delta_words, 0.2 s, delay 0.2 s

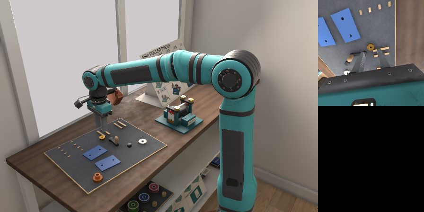R -236 665 1042, 1 100 0, -72 0 70, 36. Camera 740, 1 47 88, 100 -2 0

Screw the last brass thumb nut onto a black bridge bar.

R down 11 tipaway 0
